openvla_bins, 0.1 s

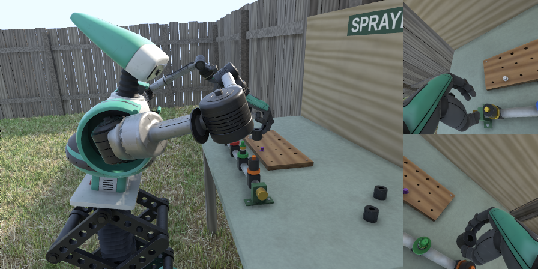R 189 -15 945, 6 95 30, 99 -9 10, 28, tips 15 25 124, 24 68 125, 6 68 126, -10 42 56, -22 42 51. L 101 -172 1400, 5 95 30, -87 19 -45, 30, tips 15 -24 124, 24 -69 126, 6 -69 126, -10 -40 66, -22 -39 60. Base. Camera 485, -5 -95 -31

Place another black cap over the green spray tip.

120 127 142 128 126 128 34 128 128 128 128 128 128 128 128 128 128 128 128 128 128 128 128 128 128 128 128 128 79 128 128 128 128 128 128 128 128 128 128 128 128 128 128 128 128 128 128
